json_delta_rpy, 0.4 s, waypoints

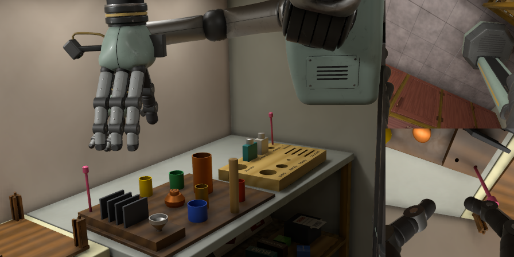R 661 -189 217, 20 10 -97, -1 99 10, 32, tips 0 -25 145, 23 102 129, 0 24 147, -23 101 131. L 334 450 432, 0 0 -100, 0 -100 0, 126, tips 0 76 145, 23 -74 147, 0 -74 147, -23 -74 147. Base. Camera 70 1122 599, 25 -94 -24, -97 -24 -5

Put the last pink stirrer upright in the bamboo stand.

{"right": {"position": {"x": 46.1, "y": 73.8, "z": -12.5}, "rotation": {"roll": -0.1, "pitch": -0.3, "yaw": 5.4}, "thumb": {"thumb_x": 0.0, "thumb_y": -0.1, "thumb_z": 0.0}, "index": {"index_x": 0.0, "index_y": -0.5, "index_z": 0.4}, "middle": {"middle_x": 0.0, "middle_y": 0.3, "middle_z": -0.1}, "ring": {"ring_x": 0.0, "ring_y": 2.2, "ring_z": -2.1}}, "left": {"position": {"x": -0.1, "y": 0.8, "z": -0.2}, "rotation": {"roll": 0.0, "pitch": -0.1, "yaw": 0.0}}}
